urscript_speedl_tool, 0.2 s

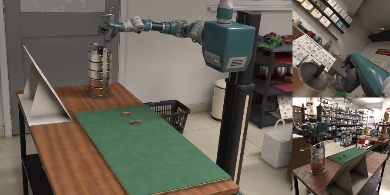R -219 438 2096, -66 70 -25, -62 -71 -35, 16, tips 17 24 106, 18 66 108, 6 44 74, -10 40 66, -21 39 60. Base. Camera 737, 2 34 94, 100 -5 0

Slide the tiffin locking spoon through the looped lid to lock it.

speedl(in_tool([0.066, 0.018, 0.015, 0.71, -0.06, -0.05]), a=5)
rq_move(215)
set_thumb([0.002, 0.004, -0.003])
set_index([0.000, -0.013, -0.005])
set_middle([0.000, 0.000, -0.005])
set_ring([0.000, 0.000, 0.000])
set_little([-0.001, 0.005, -0.003])
set_base([0.000, 0.000, 0.00])
